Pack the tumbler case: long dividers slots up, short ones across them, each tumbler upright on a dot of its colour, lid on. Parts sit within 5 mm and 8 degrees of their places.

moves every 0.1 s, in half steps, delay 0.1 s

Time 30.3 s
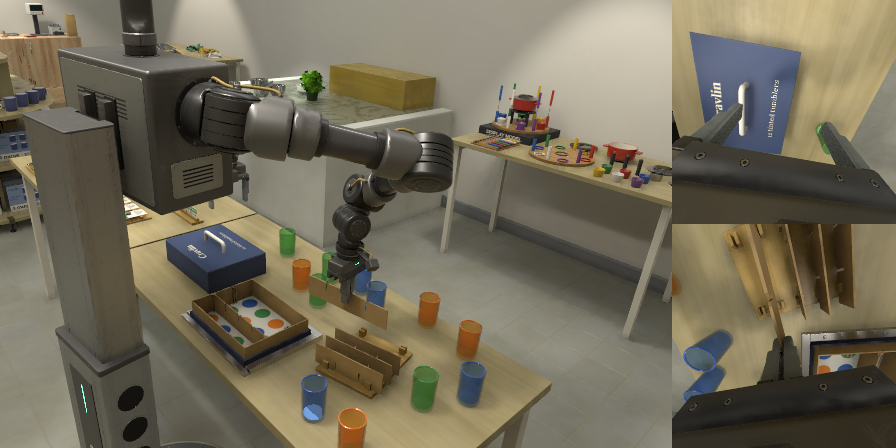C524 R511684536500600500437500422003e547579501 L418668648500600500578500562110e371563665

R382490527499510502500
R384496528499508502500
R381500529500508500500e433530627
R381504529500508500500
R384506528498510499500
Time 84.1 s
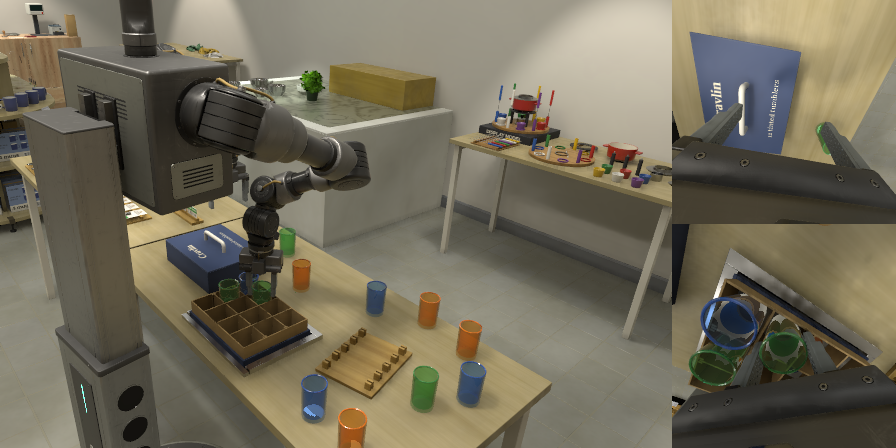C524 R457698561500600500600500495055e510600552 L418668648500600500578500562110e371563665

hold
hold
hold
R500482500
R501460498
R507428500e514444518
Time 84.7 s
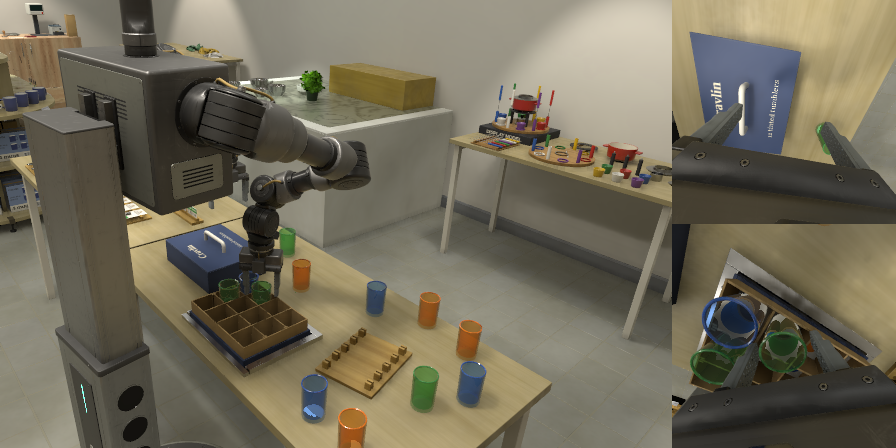C524 R457696561500600500600500495070e510600552 L418668648500600500578500562110e371563665

R519414502500500500506e522428517
R552428507
R586462509
R612486511
R618496513
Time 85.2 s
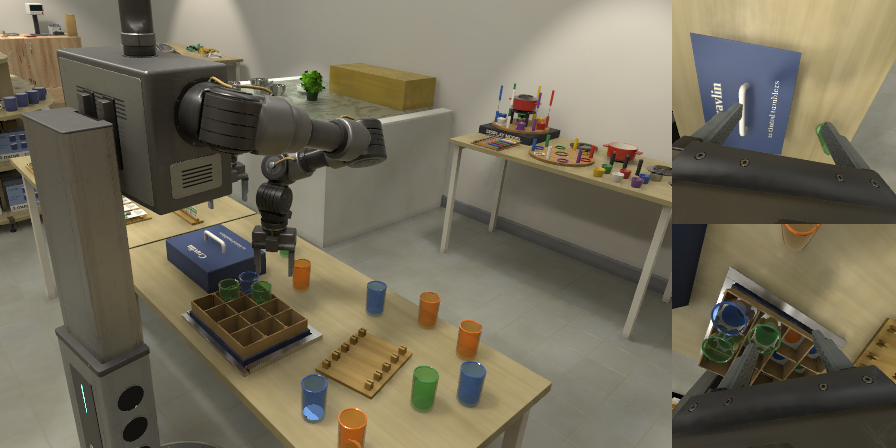C524 R468682563500600500600500495076e519586551 L417668648500600500578500562110e371563665

R619500514
R615502513
R616502515
R615502513
R615502513e532474454
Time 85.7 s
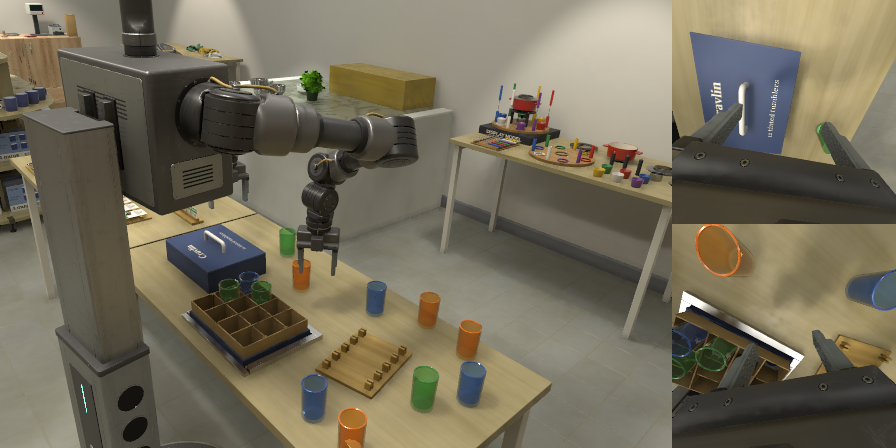C524 R497682566500600500600500495076e535579535 L418668648500600500578500562110e371563665

R616502512
R616502515
R614502515500498500500
R608508513
R594516511
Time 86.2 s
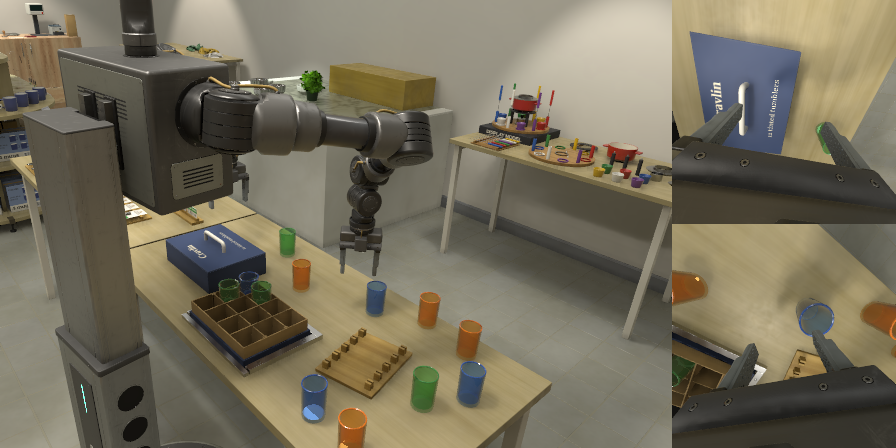C524 R525682569500600499600500496076e541575525 L418668648500600500578500562110e371563665

R562524507501500498500
R532524504
R509520502
R503512500
R500506500
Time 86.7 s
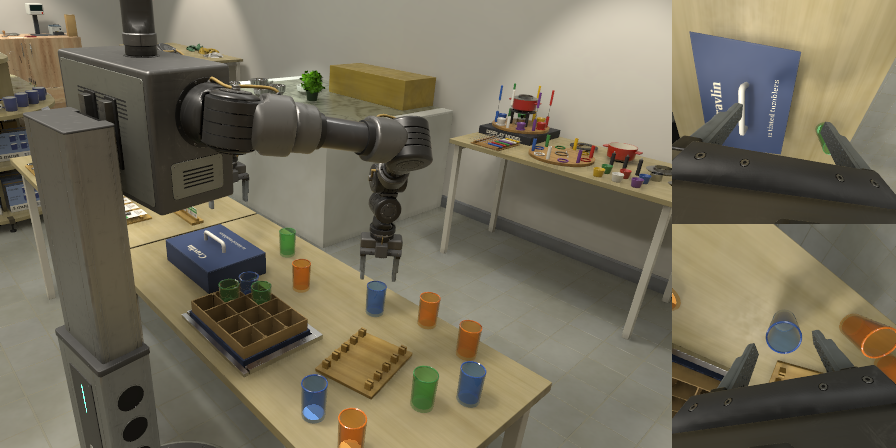C524 R536687571500600500600500496076e540577525 L418668648500600500578500562110e371563665

hold
hold
hold
R500512497
R499526494
R498542493
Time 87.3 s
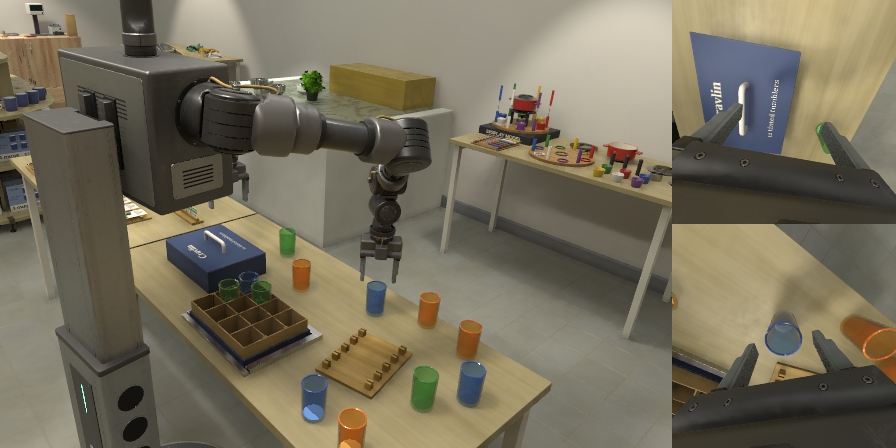C524 R536689570500600500600500496076e540578525 L418668648500600500578500562110e371563665

R500548497
R498544499
R500530500502500501472
R500516500
hold
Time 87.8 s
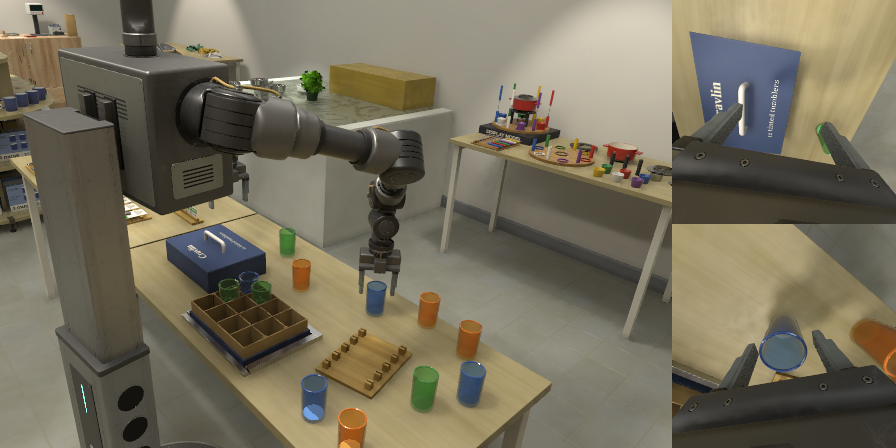C524 R536699570500600500600500496076e538585526 L418668648500600500578500562110e371563665

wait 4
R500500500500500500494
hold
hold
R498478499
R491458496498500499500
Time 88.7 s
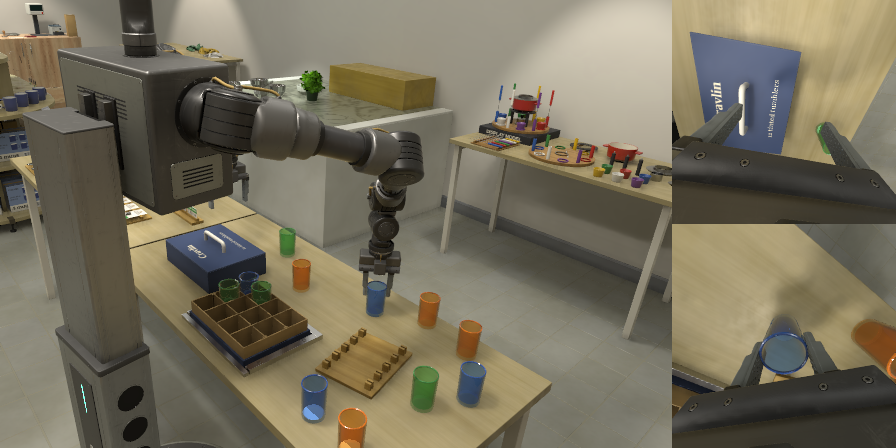C524 R536699570500600500600500496054e537586526 L418668648500600500578500562110e371563665

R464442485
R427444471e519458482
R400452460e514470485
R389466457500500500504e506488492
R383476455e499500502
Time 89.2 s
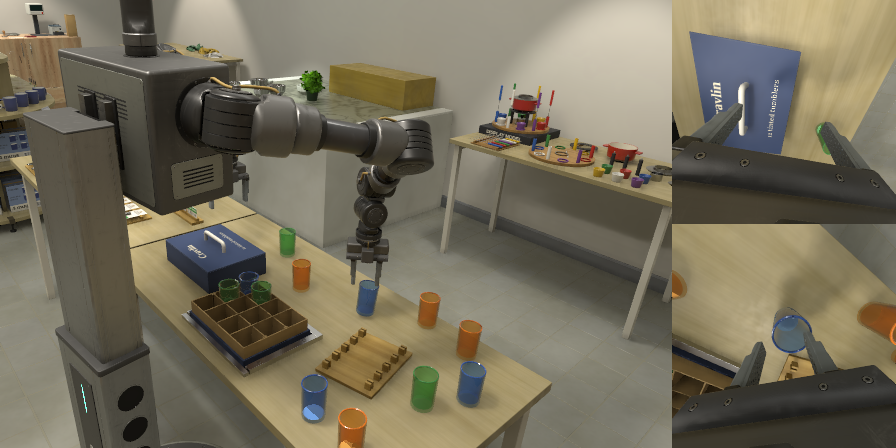C524 R525688565501600500600499496054e541578522 L418668648500600500578500562110e371563665

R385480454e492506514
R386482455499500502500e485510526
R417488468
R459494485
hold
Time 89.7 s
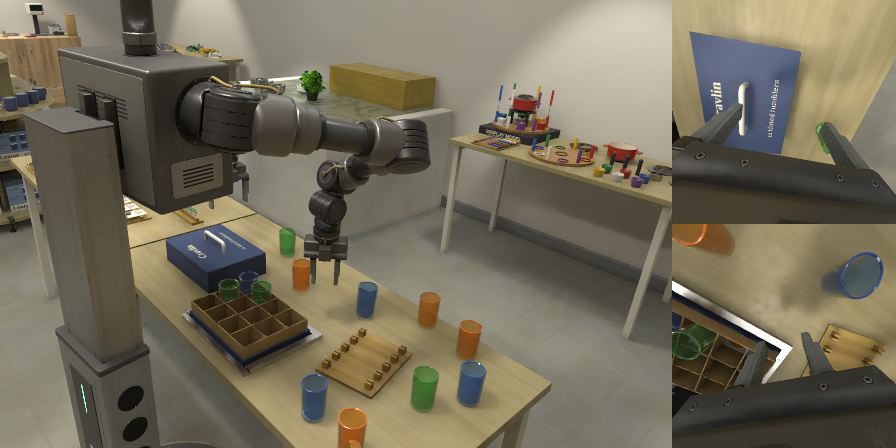C524 R498683555501600501600500496048e539579526 L418668648500600500578500562110e371563665

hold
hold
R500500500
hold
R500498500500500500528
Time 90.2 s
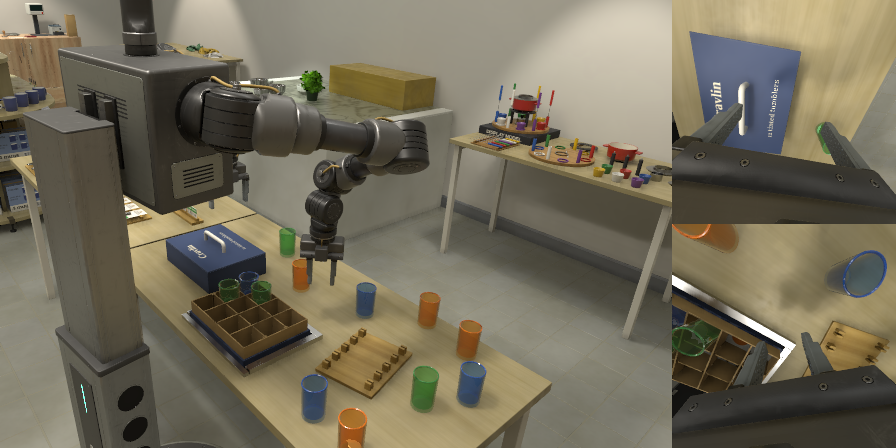C524 R497683555500600500600500496048e539579526 L418668648500600500578500562110e371563665

R512500504
R527502510
R553506519
R574508528
R591512535
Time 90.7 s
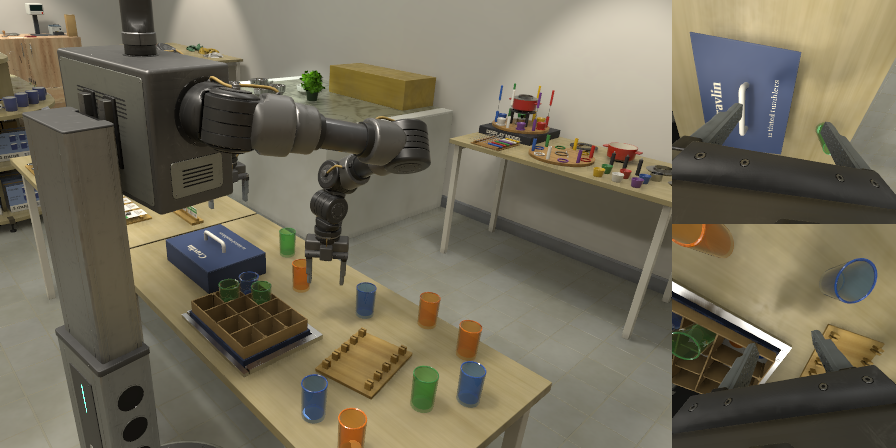C524 R502683556500600500600500496076e540579524 L418668648500600500578500562110e371563665

R596514539
R592516537
R583514532
R562512524
R539508514
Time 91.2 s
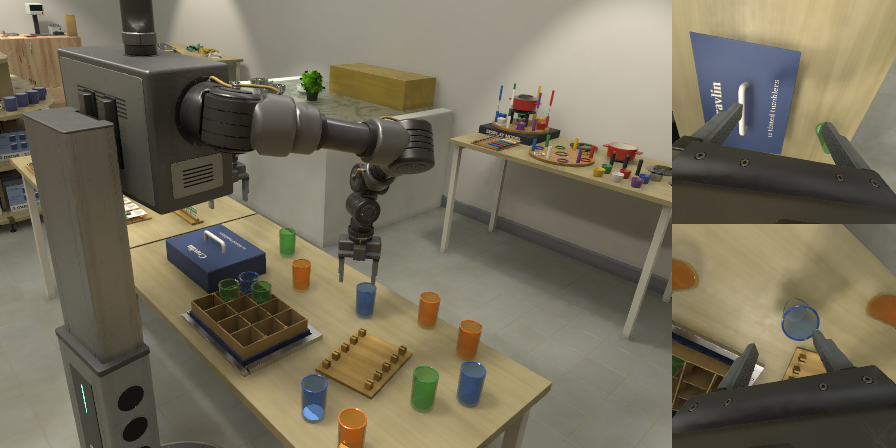C524 R524687565500600500600500496076e541578522 L418668648500600500578500562110e371563665

R521506508
R512504504
R506502502
hold
hold
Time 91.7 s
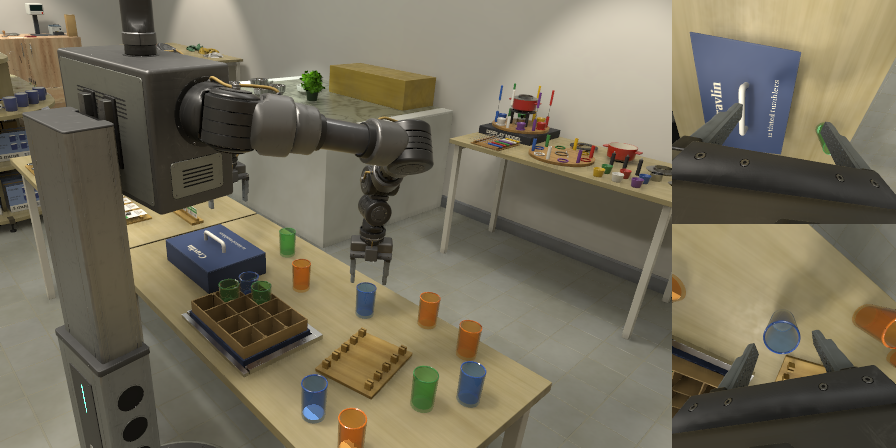C524 R530688567500600500600500496076e541578522 L418668648500600500578500562110e371563665

R498512499
R498526499
R497542498
R498546499e487528510
R498542499e488524509
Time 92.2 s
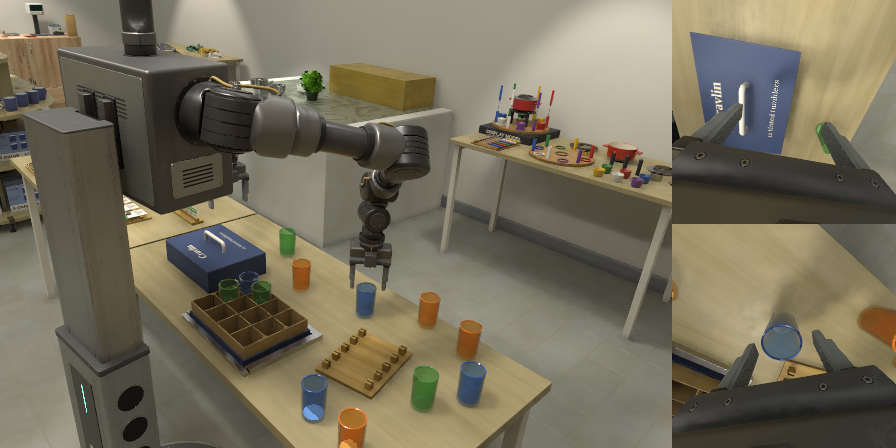C524 R529694567500600500600500496076e540582523 L418668648500600500578500562110e371563665

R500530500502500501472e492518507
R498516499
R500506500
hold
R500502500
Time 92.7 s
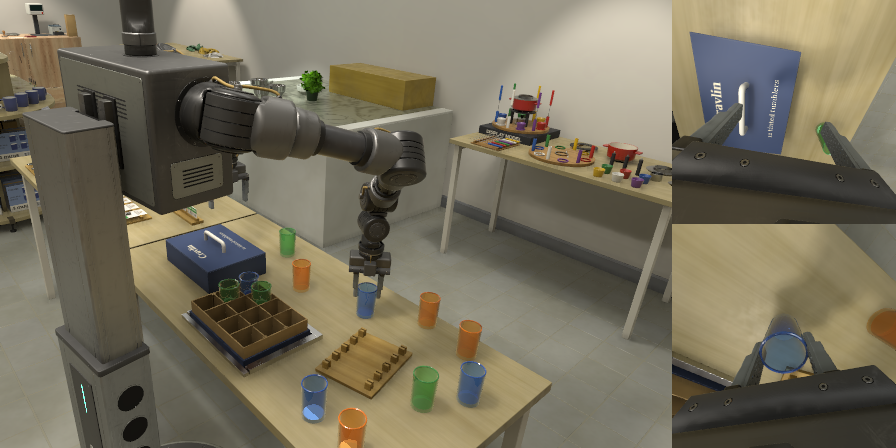C524 R529699567499600500600501496053e538585524 L418668648500600500578500562110e371563665

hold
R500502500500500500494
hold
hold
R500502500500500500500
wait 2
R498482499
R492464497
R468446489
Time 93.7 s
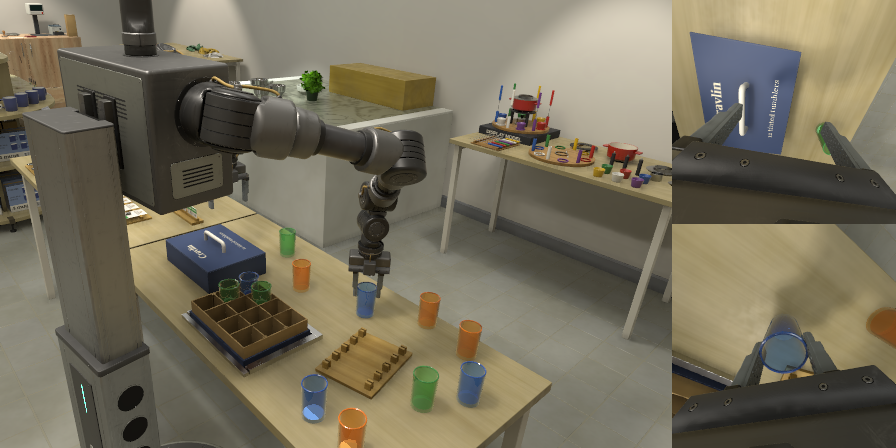C524 R529697567500600500600500496053e538585524 L418668648500600500578500562110e371563665

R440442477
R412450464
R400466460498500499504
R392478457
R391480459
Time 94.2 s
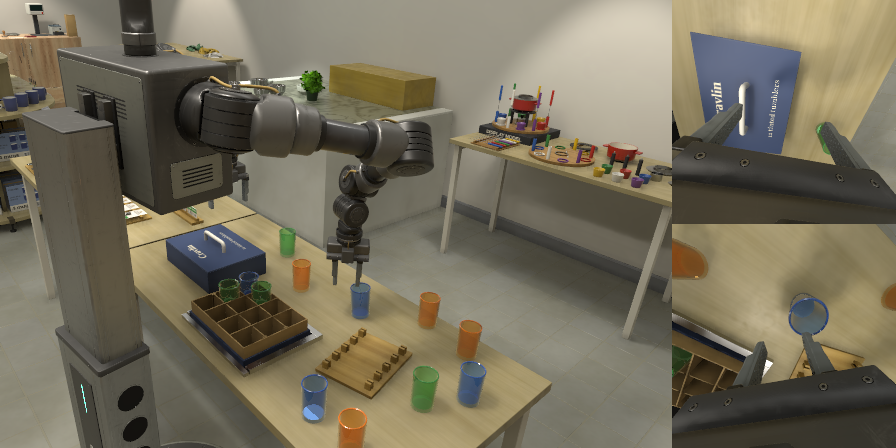C524 R512686560501600501600499496047e541579521 L418668648500600500578500562110e371563665

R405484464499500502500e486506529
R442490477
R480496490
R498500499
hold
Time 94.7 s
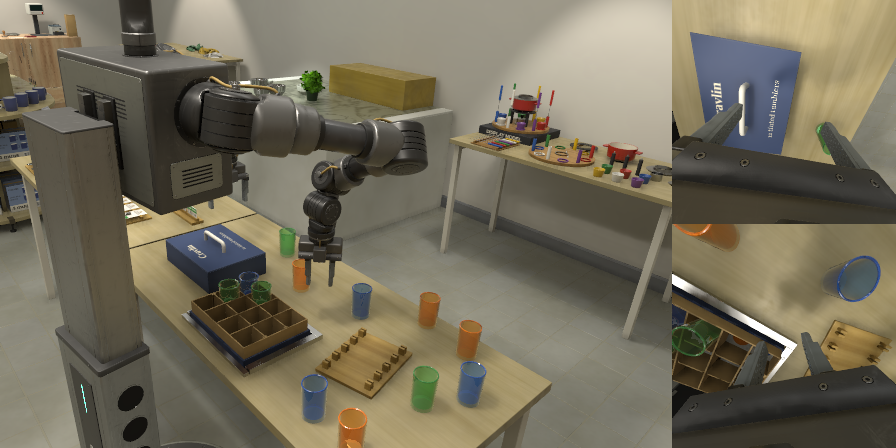C524 R496683554500600500600500496048e539580526 L418668648500600500578500562110e371563665

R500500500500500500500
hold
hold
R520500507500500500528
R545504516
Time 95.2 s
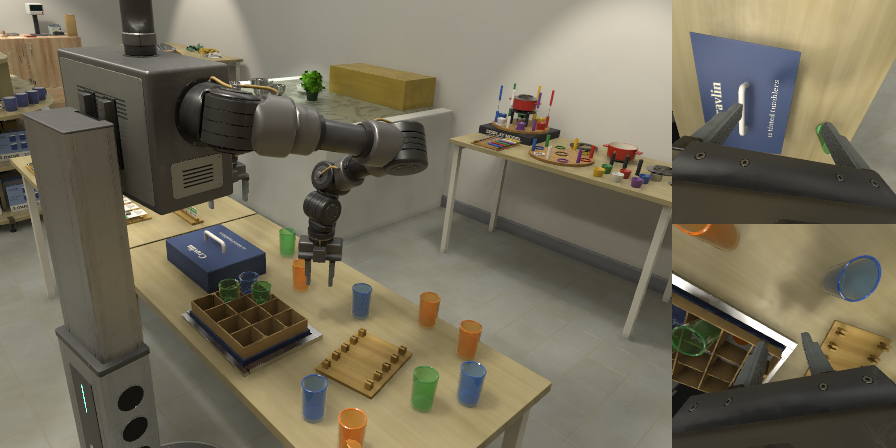C524 R496683554500600500600500496048e539580526 L418668648500600500578500562110e371563665

R577508527
R597512537
R606516542
R602516541
R576514529
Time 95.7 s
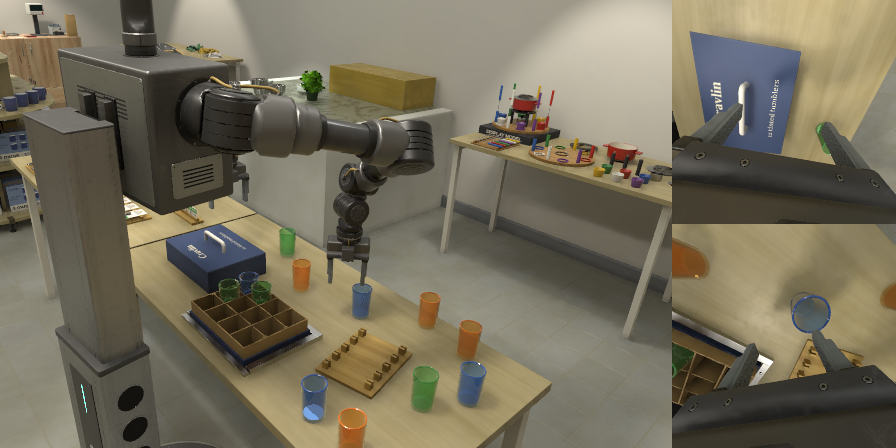C524 R517686562500600500600500495076e541578522 L418668648500600500578500562110e371563665

R550508520
R526506509
R514504505
R504502501
hold
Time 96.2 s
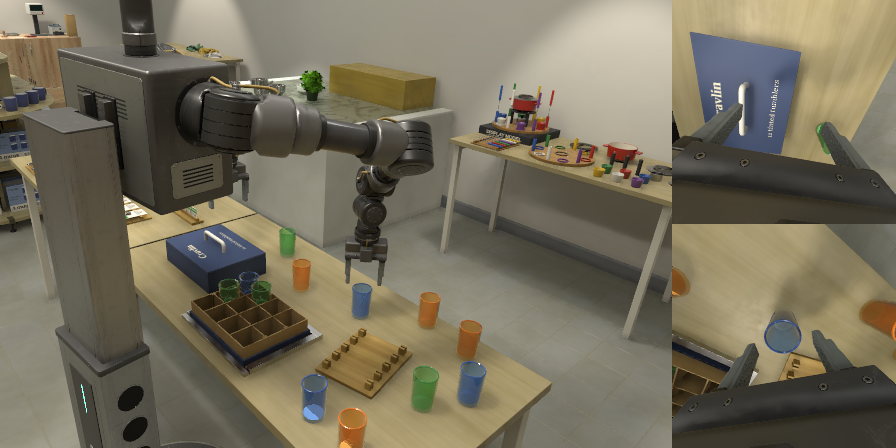C524 R526688566500600500600500496076e541579522 L418668648500600500578500562110e371563665

hold
R500512500
R500526500
R501542498
R500546500e488526509
R500542500e488524513
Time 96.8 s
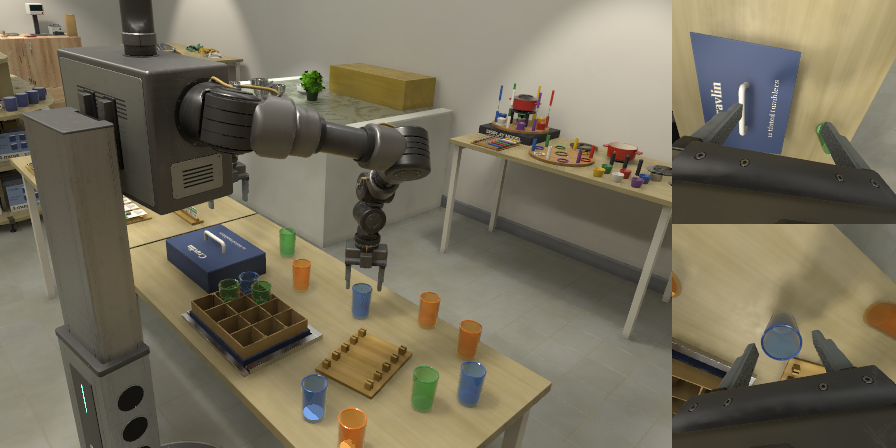C524 R527694566500600500600500495076e540582522 L418668648500600500578500562110e371563665

R500530500500500500469
R500516500
hold
R500502500
hold
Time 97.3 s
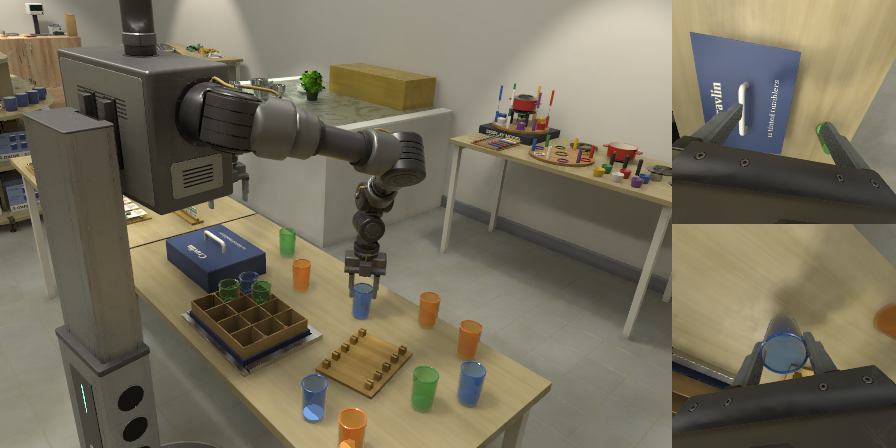C524 R526699566500600500600500495053e538586524 L418668648500600500578500562110e371563665

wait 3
R500492500
R500482500
R502472501
R500466500
R500462500
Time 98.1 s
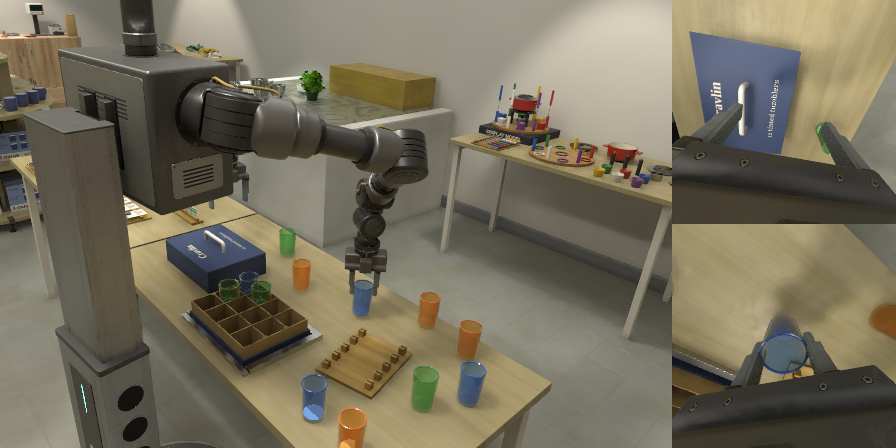C524 R527696566500600500600500495053e539584524 L418668648500600500578500562110e371563665

R500462500
R500468497
R500476500
R500486500
R500494500
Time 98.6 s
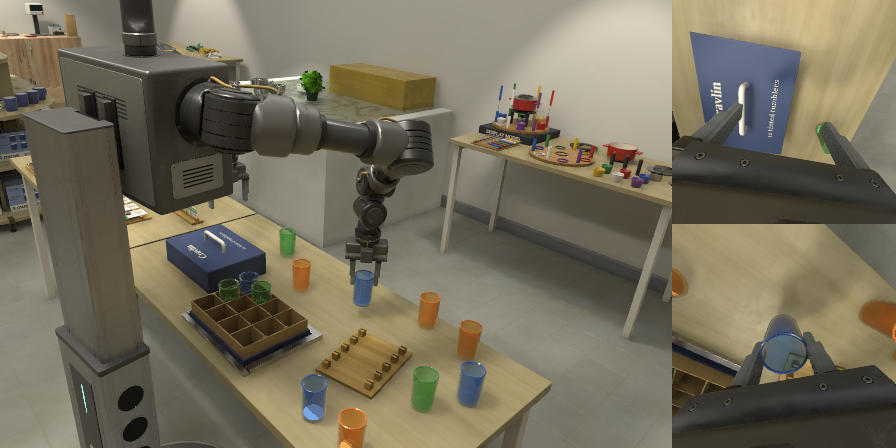C524 R527688566500600500600500495053e541579522 L418668648500600500578500562110e371563665

hold
hold
R482496494
R461492486
R430486473
R409482465
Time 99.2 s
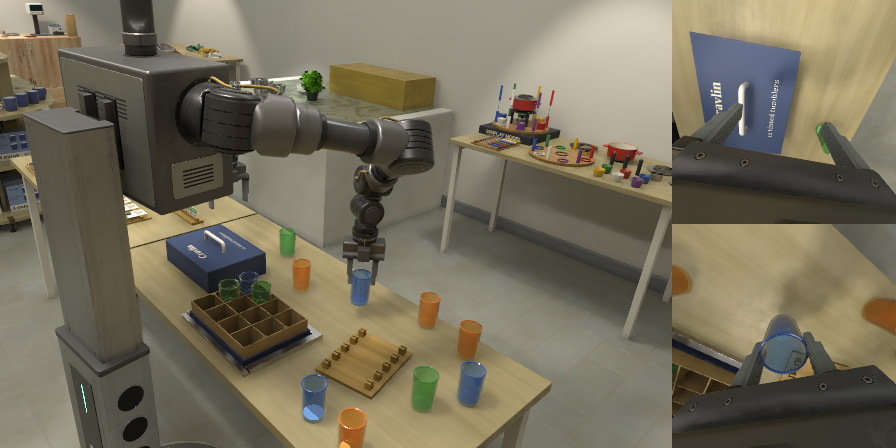C524 R523687565500600500600500495053e541578522 L418668648500600500578500562110e371563665

R395482459
R389482457e490508520
R389484457e484510531
R388486456e477518540
R391490456499500502500e467524550
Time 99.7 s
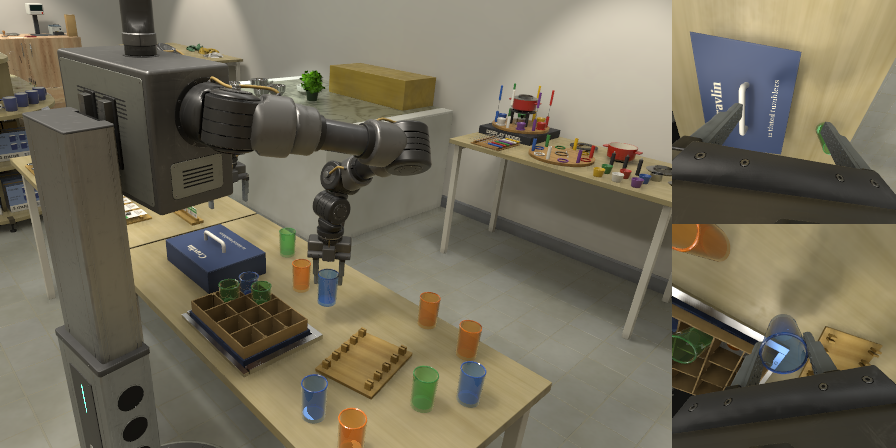C524 R499683555500600501600500495053e540580525 L418668648500600500578500562110e371563665

R389492457e459528562
R389494457e442532574
R388496456
R394498458
R402498461
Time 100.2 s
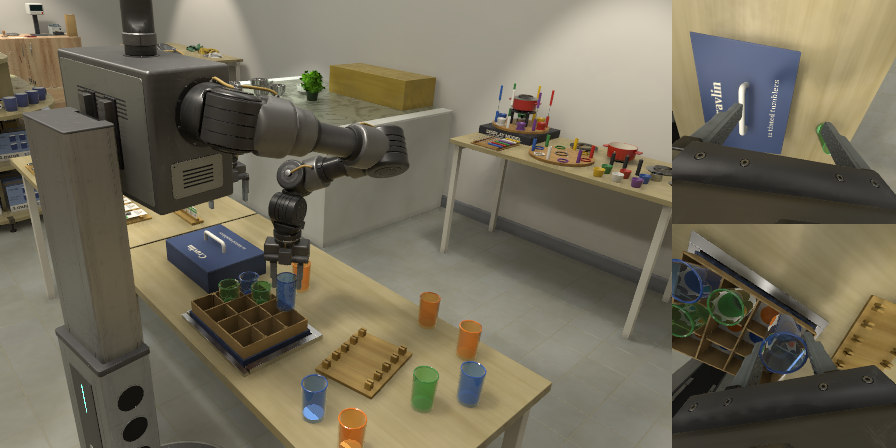C524 R473682545500600501600500495053e528587540 L418668648500600500578500562110e371563665

R424500471
R450500480
R476500489
hold
hold
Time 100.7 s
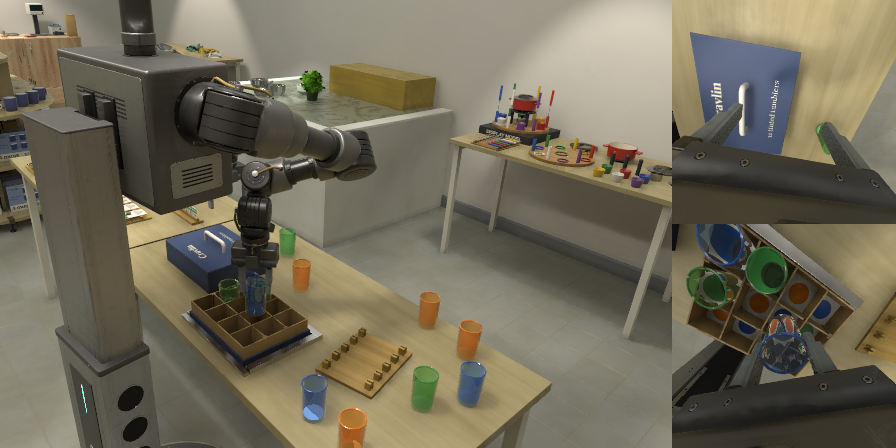C524 R456682539500600500600501496053e512594553 L418668648500600500578500562110e371563665

hold
hold
R499514502
R499534502498500499500
R500558500
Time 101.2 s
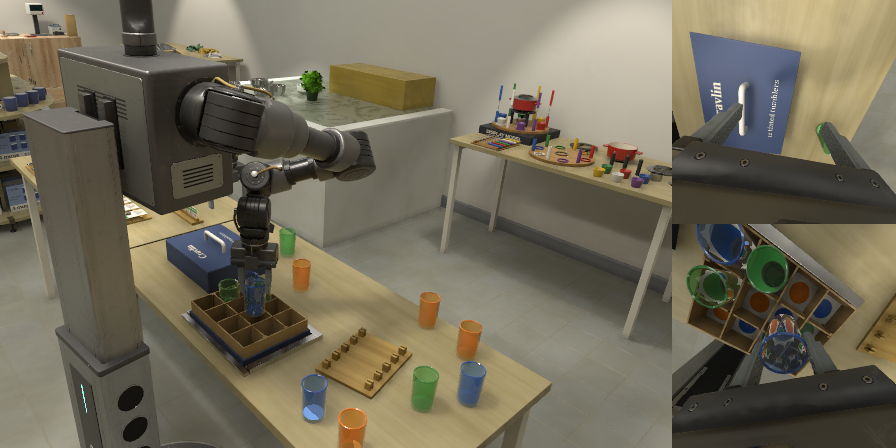C524 R456682539499600500600501495053e512595553 L418668648500600500578500562110e371563665

R501570498
R500562497e504544468
R500548500e502530477
R499526502
R500514500501500498517
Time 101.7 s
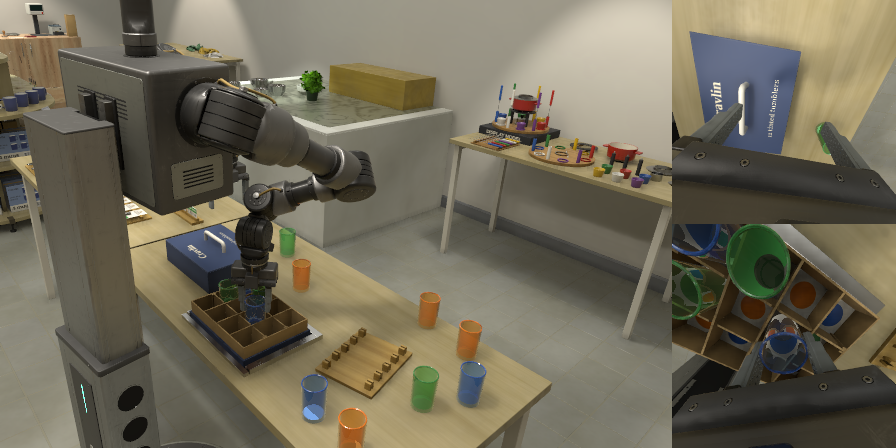C524 R456696539500600500600500496053e513605546 L418668648500600500578500562110e371563665

hold
hold
hold
hold
R498500499
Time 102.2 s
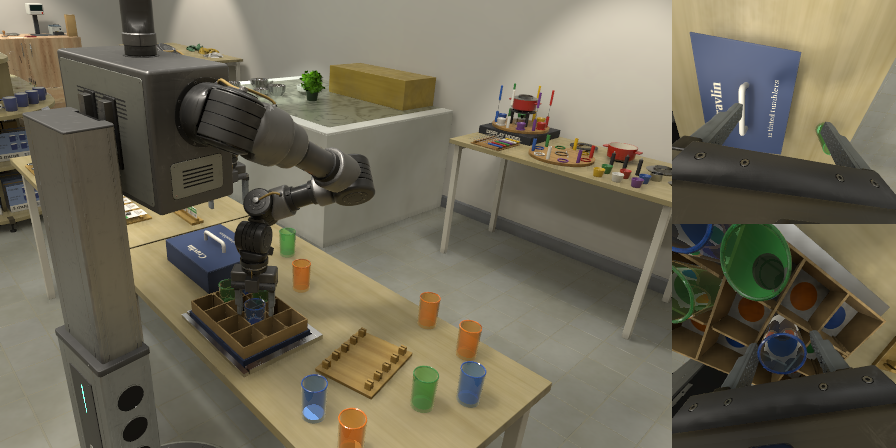C524 R456698539501600500600499496070e513606545 L418668648500600500578500562110e371563665

hold
hold
hold
R500480500
R503458500
R520432500500500503500
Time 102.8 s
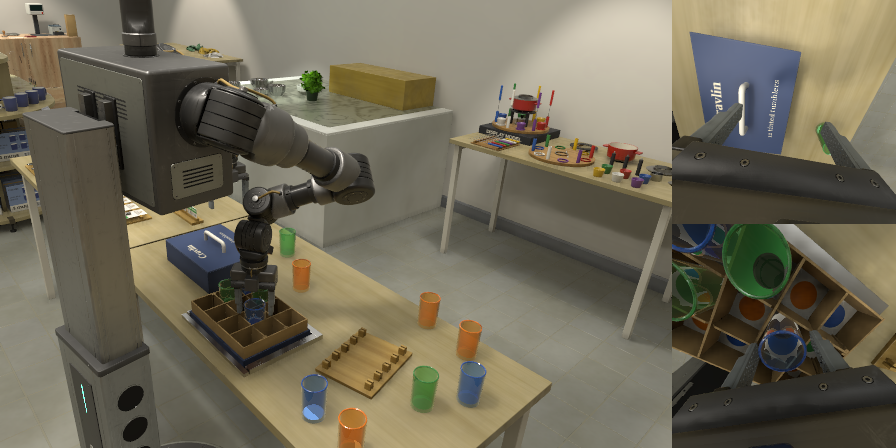C524 R456696539501600500600499495070e513606546 L418668648500600500578500562110e371563665

R542424497499500502506
R578442493
R604472491500500500500
R620494487
R625500486e598454369
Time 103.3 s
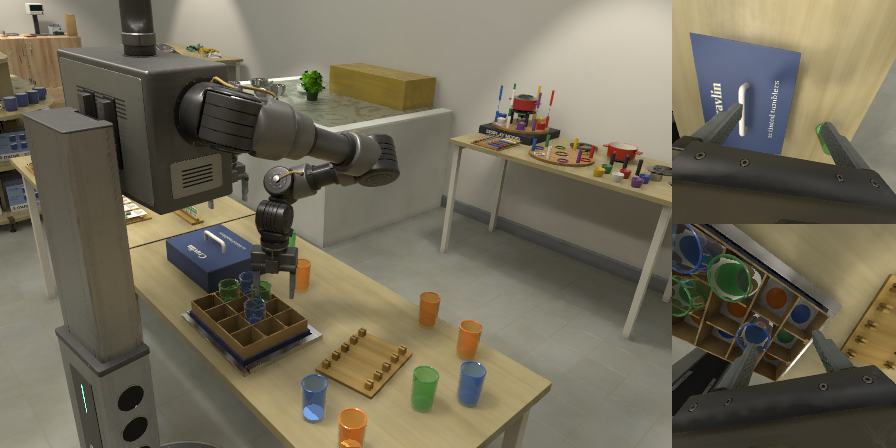C524 R472684538500600500600500495076e526592540 L418668649500600500578500563110e371563665

R621498488
R622498491
R620498492
R623498489
R621498488
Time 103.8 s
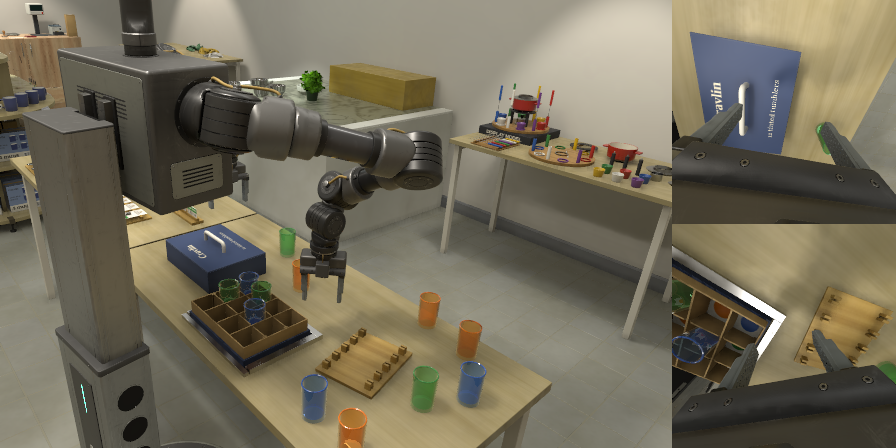C524 R501683535500600500600500495076e545582510 L418668648500600500578500562110e371563665

R623498489e520464420
R622500491e514468431
R623500489e509472444
R620502490e505478459
R622502491501500498500e502494464
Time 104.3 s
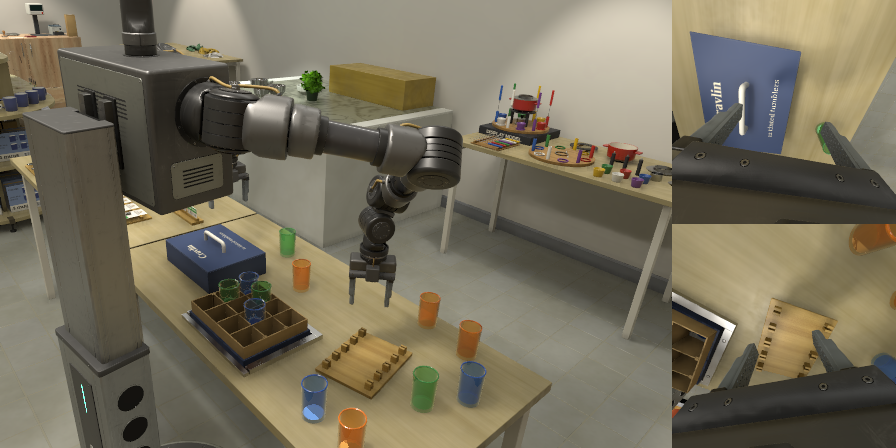C524 R531683532500600500600500495076e549574491 L418668648500600500578500562110e371563665

R623502489e500506467
R624504488e499504482
R623504489
R622504491
R622502491
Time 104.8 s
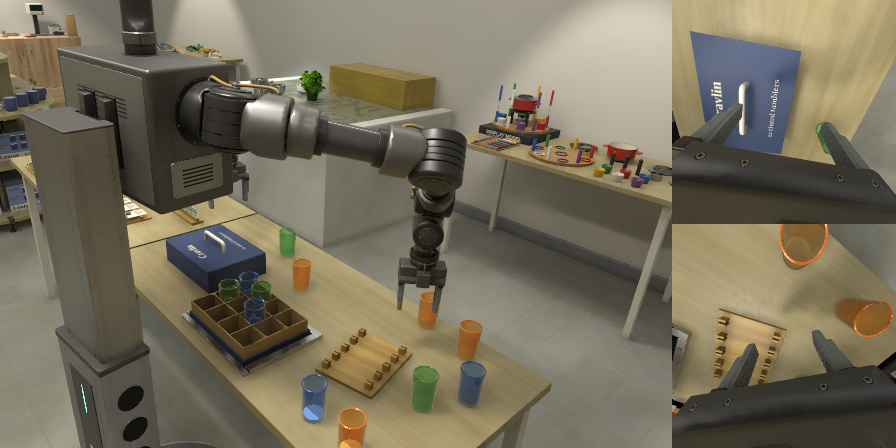C524 R561684529499600500600501495076e549573485 L418668648500600500578500562110e371563665

R620502490
R614504491
R606508492
R576512492
R545516496
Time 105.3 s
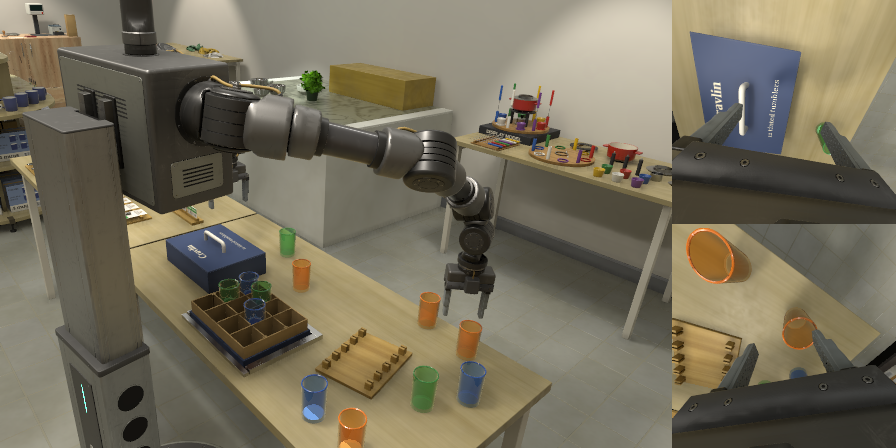C524 R588686527499600500600501495076e548577496 L418668648500600500578500562110e371563665

R520514497
R510510500
hold
hold
hold
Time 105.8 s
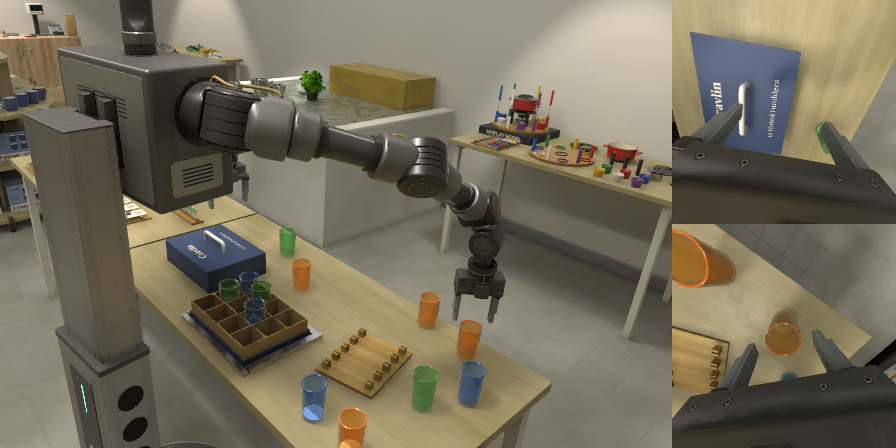C524 R592688527500600500600500495076e546583502 L418668648500600500578500562110e371563665

R500512497
R499526494
R498542493
R499548494
R498542499
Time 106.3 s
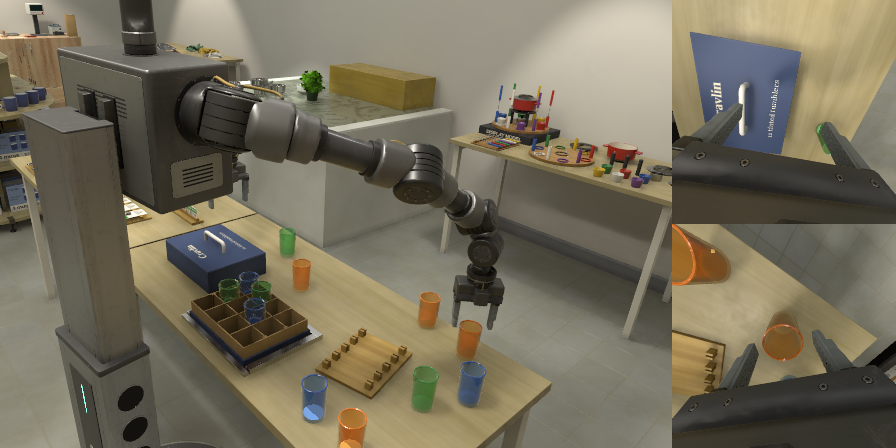C524 R592694526500600500600500495076e545587504 L418668648500600500578500562110e371563665

R500530500500500500468
R500516500
R500508500
R500502500
hold
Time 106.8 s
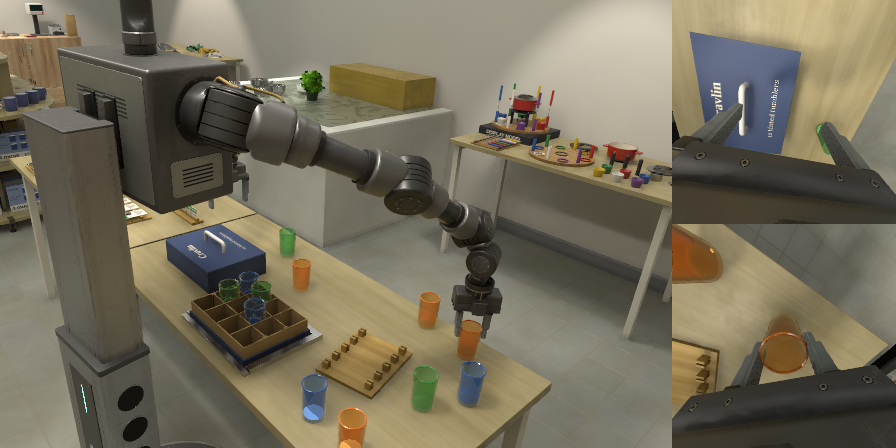C524 R592699525500600500600500495054e541594508 L418668648500600500578500562110e371563665

hold
hold
hold
R498480499
R492460501
R464446505
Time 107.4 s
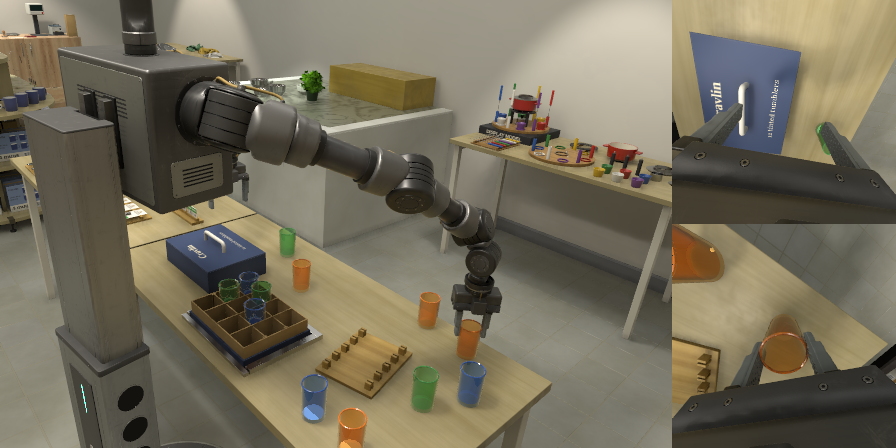C524 R592697525500600500600500495054e541593507 L418668648500600500578500562110e371563665

R426446512502500501500e535430409
R398454516
R383464520
R376476522
R376480522
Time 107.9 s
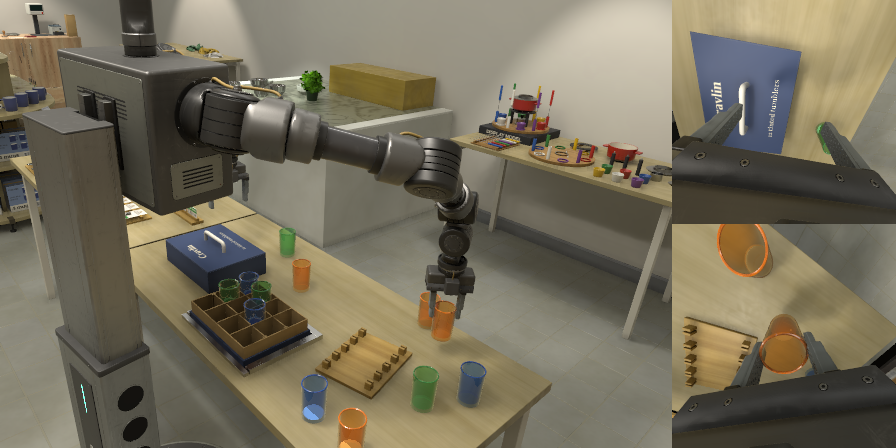C524 R572687529500600500600500495054e549578489 L418668648500600500578500562110e371563665

R374480521
R376480522
R376480520
R376480520e500500520
R376480520e498504536
